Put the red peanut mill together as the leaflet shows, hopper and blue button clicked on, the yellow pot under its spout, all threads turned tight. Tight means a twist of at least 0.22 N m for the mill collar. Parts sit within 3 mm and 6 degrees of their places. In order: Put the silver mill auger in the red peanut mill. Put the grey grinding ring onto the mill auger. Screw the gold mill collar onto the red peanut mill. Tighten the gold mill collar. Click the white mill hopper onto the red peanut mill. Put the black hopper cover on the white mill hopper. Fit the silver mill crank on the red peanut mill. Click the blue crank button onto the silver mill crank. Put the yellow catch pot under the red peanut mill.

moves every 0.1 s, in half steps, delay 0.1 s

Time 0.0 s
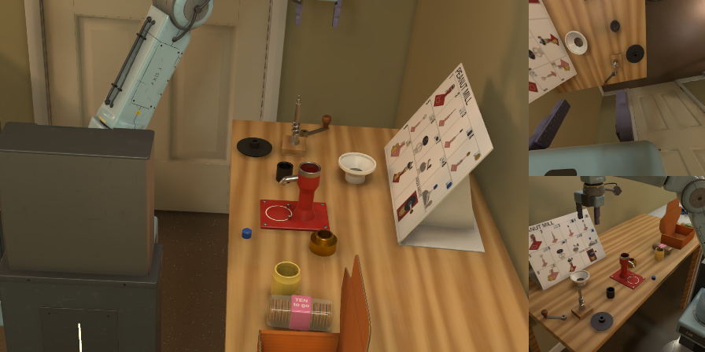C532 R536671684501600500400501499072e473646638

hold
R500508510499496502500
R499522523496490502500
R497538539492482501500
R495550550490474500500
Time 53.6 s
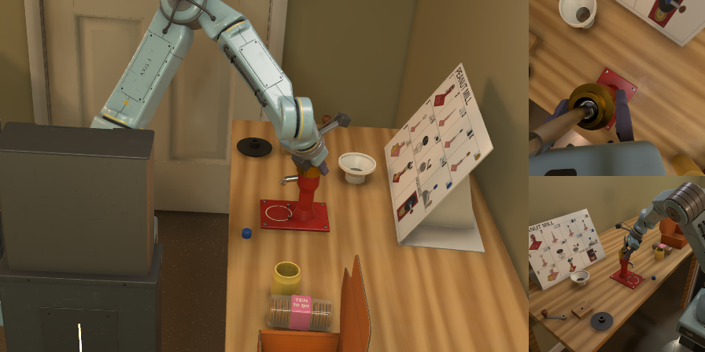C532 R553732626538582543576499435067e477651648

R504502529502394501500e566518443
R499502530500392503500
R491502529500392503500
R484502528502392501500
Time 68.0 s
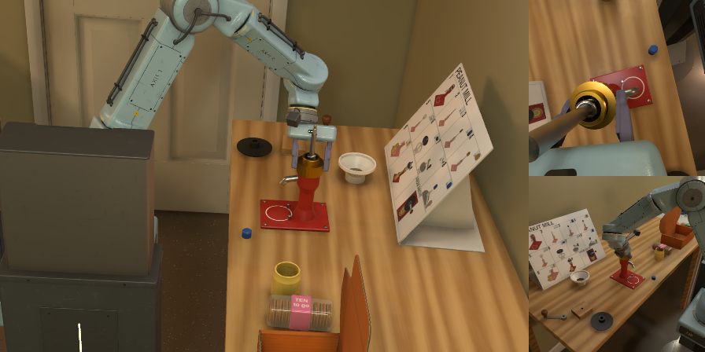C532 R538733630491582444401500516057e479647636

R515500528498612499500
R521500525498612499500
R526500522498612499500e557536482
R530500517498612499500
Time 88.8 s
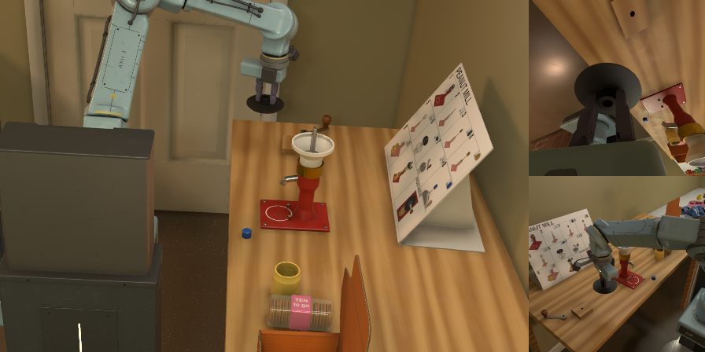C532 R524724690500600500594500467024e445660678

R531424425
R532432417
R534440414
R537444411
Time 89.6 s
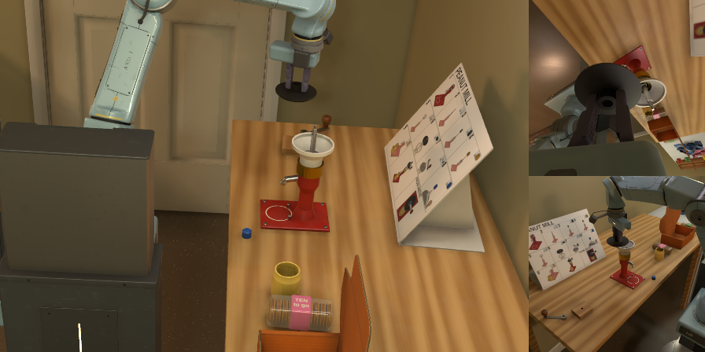C532 R540698652500600500594500467024e457647656

R539496403
R534510412
R524520439
R511526471
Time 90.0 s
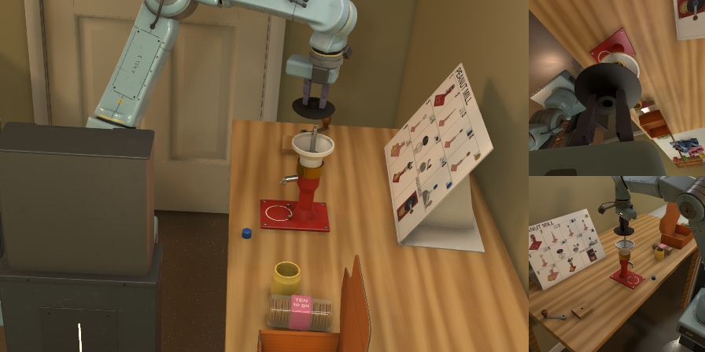C532 R547697633500600500594500467024e467647648

R504518493
R501506498
hold
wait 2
R500512500
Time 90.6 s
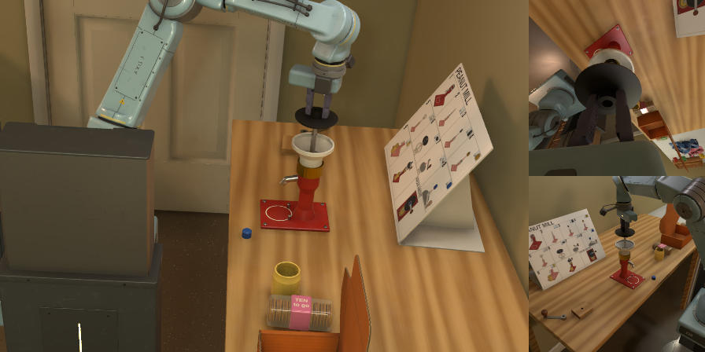C532 R549701629500600500594500467024e469647648

R500524500
R500530500
R500530500
R500530500
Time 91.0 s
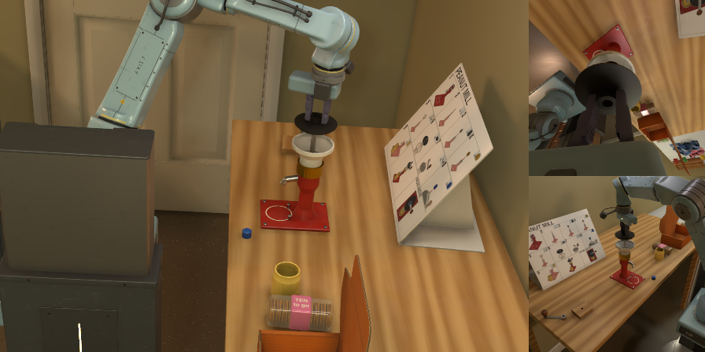C532 R549705629500600500594500467024e470648649

R500530500
R500530500
R500528500
R500524500
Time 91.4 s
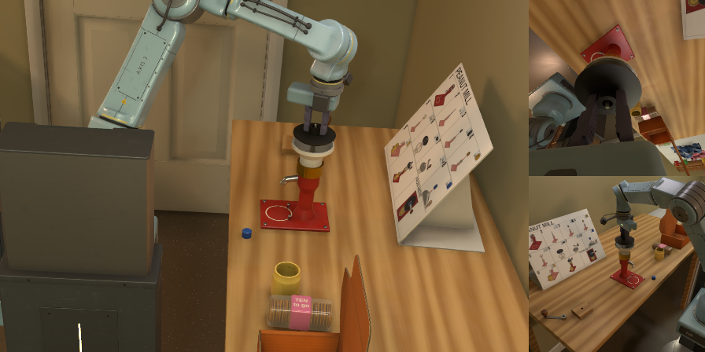C532 R549711629500600500594500467024e471650651

R500520500
hold
hold
hold
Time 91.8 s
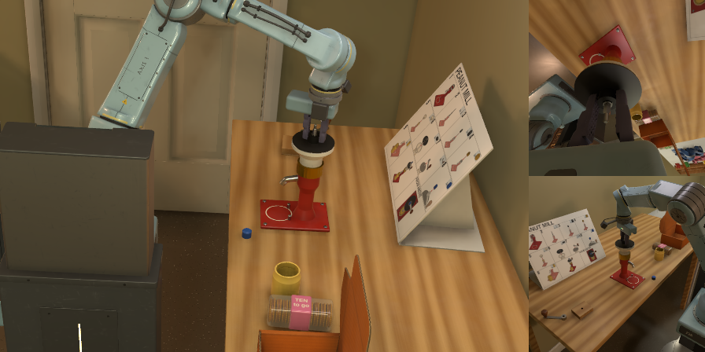C532 R549715629500600500594500467024e472650652

R500502500501500498513
R500500500
hold
hold
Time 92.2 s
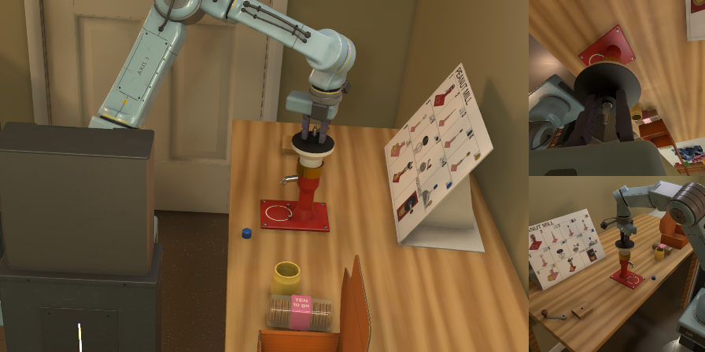C532 R549716629500600500594500467031e472650652

hold
hold
R504488501
R507476504
R516474518
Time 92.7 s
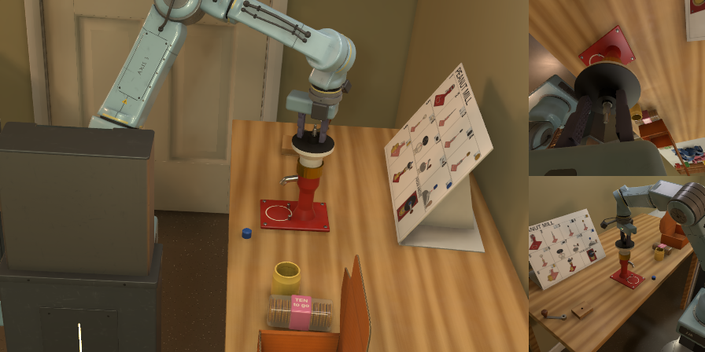C532 R549715629501600500594499467038e472650652

R525480542502502501500
R533494566
R536508585500502500500
R535520596
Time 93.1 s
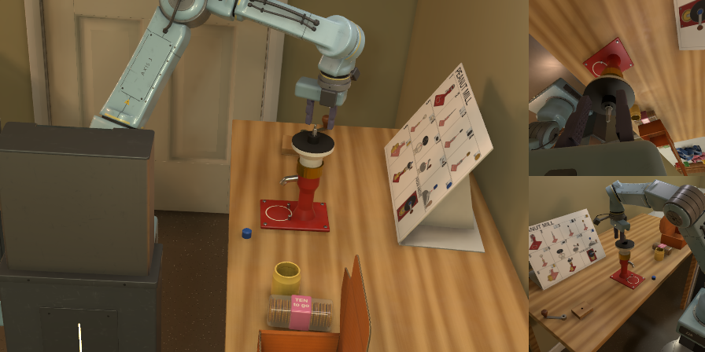C532 R554710638500600501594500466038e475653654

R529528599500502500496e521546553
R522532596
R519536596500502500500
R513536594
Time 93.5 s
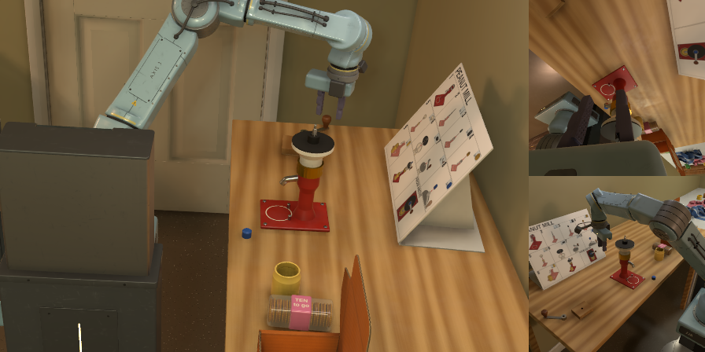C532 R560716659500600500594500465034e479662665

R509540596501502498500
R503542596501502498500
R500542594500502500500
R496544593500502500500
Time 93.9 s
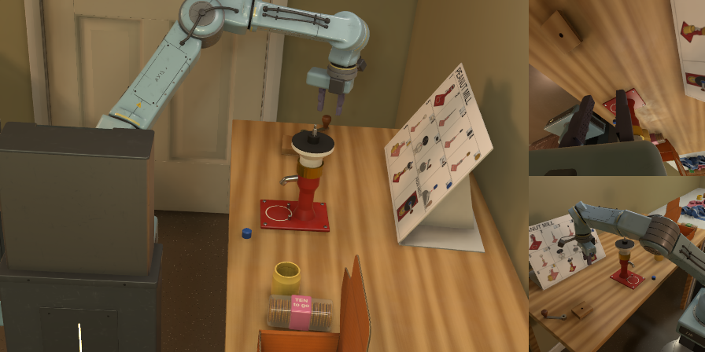C532 R562724680500600500593500463034e481672674

R492548592501502498500
R487550591501502498500
R483550590500502500500
R478554586500502500500
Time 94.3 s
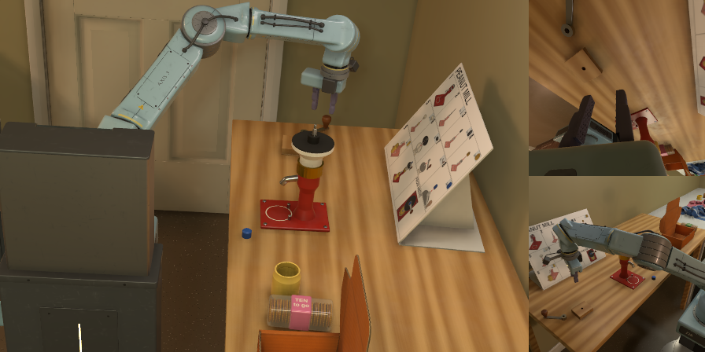C532 R561734700500600500592500462034e481682683

R477556582
R476558573500502500500
R476558561
R483548540
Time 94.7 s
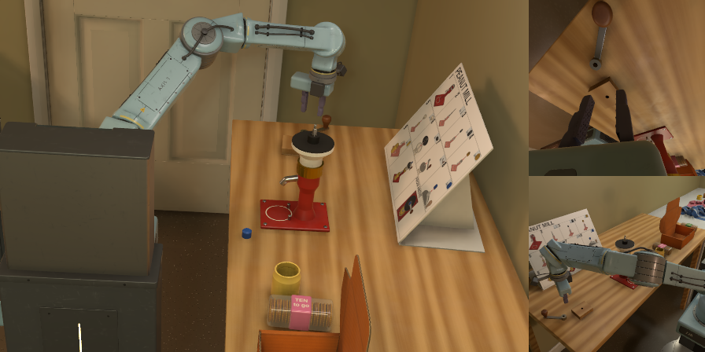C532 R556747718500600500592500460034e479692691

R491532521501500498500
R496516505
hold
R500500500
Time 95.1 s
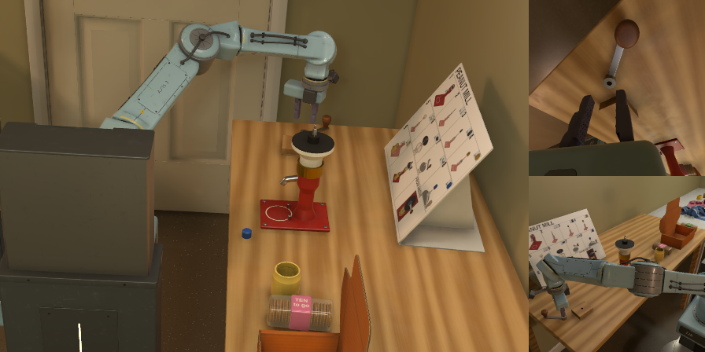C532 R553754724500600500592500460034e477696694

hold
hold
hold
R500514500500502500500
R498528499
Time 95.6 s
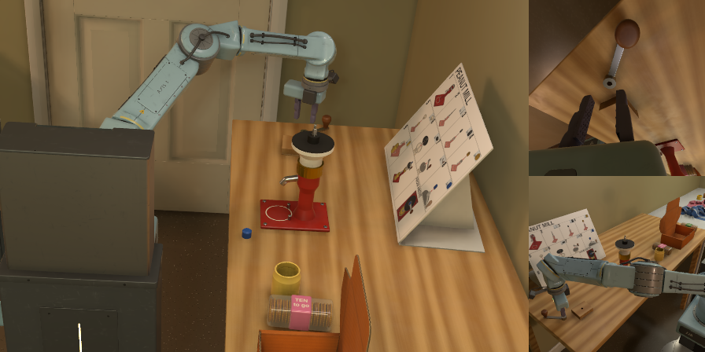C532 R553754724500600500592500460034e477696694

R497542500500502500500e494524513
R497544500e496528515
R496534502
R496516502
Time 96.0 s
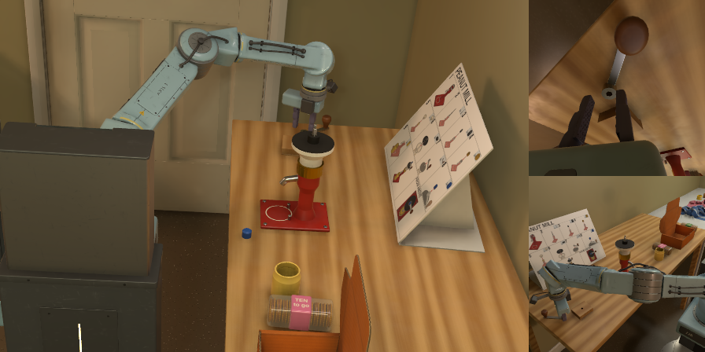C532 R553762724500600500591500458034e477701696

R496506502
hold
R500500500
R500498500500500500467
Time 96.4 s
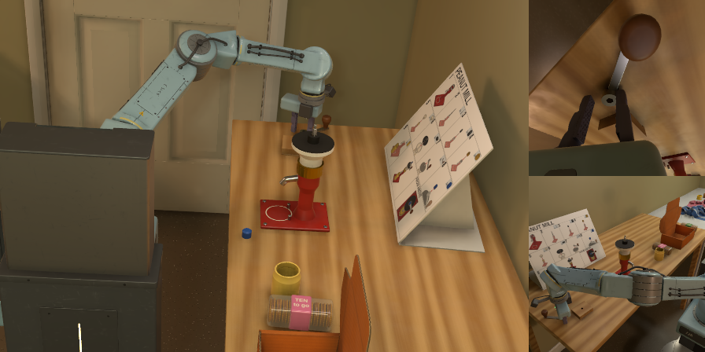C532 R552765724500600500591500458034e476702697

hold
hold
hold
hold
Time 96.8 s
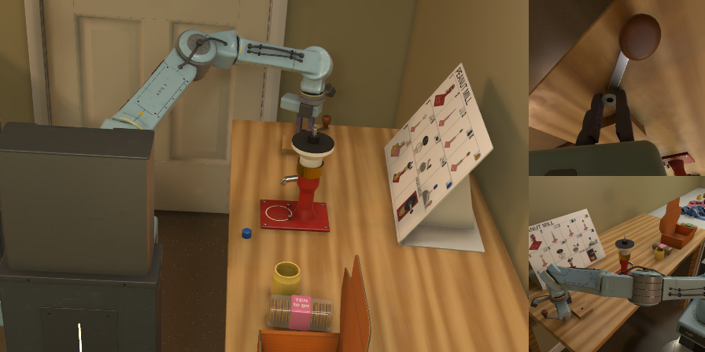C532 R552765724500600500591500458019e476702697

hold
hold
hold
R500482500500504500500
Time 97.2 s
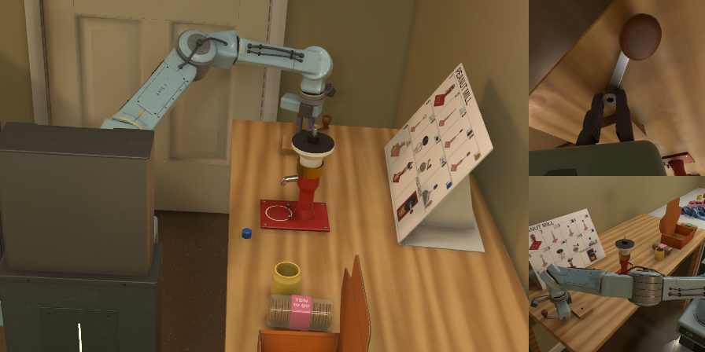C532 R552765724500600500591500458018e476702697

R500460497500510500500
R499434486500522500500
R497416472500534500500
R496408458500540500500
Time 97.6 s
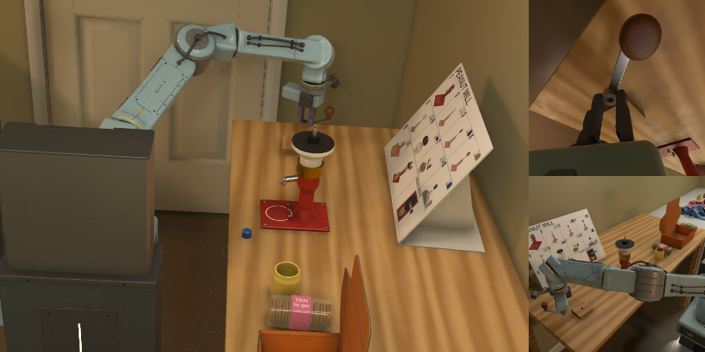C532 R552754722500600500585500448018e475698696

R496410448500544500500
R496416439500548500500
R494420432500552500500
R492426428500554500500
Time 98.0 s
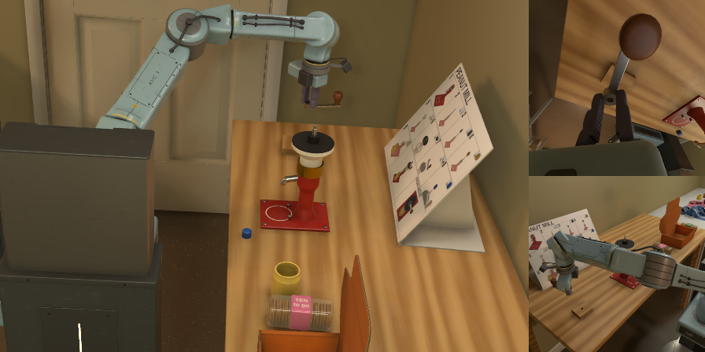C532 R551735710500600501562500422018e472687692

R493428424499556502500
R492432421499556502500
R492436418498556499500
R490438414498558499500e490476487
